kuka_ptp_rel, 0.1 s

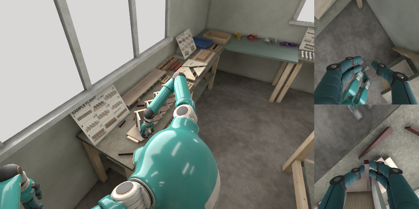R joints 85 82 -101 137 59 -60 30, 331 -268 61, 14 -1 -99, 60 80 8, 3, tips 0 -10 145, 12 11 146, -12 10 146. L joints 76 90 -57 102 -82 91 -10, 447 405 237, -1 1 -100, 76 -65 -1, 21, tips 0 20 146, 12 -19 147, -12 -18 146. Torso joints 462. Base. Camera -167 390 1064, 40 -65 -65, -85 -52 -1

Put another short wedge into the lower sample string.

R: PTP_REL {A1 0.01, A2 -0.28, A3 0.02, A4 -0.91, A5 0.38, A6 0.39, A7 -0.89}
R: GRIP(0.0)
